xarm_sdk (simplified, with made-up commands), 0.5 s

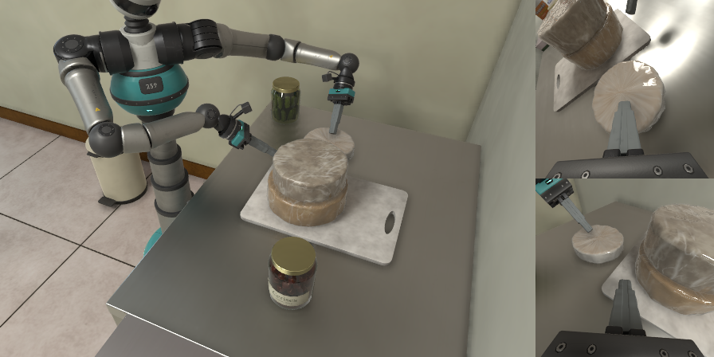R 300 299 1034, 24 77 -59, 96 -30 0, 0. L 236 535 1017, 55 -45 -71, -83 -40 -39, 0. Camera 1214 -55 1798, -70 26 -66, 34 94 0
right.set_servo_cartesian([299.6, 298.6, 1034.4, 179.7, -53.6, 73.0])
right.set_gripper_position(0)
left.set_servo_cartesian([235.7, 535.4, 1016.8, -151.1, -36.1, -82.2])
left.set_gripper_position(0)

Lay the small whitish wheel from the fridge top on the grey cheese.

right.set_servo_cartesian([299.9, 299.9, 1033.9, 179.7, -53.5, 73.0])
left.set_servo_cartesian([218.3, 518.4, 998.8, -155.0, -34.8, -85.7])
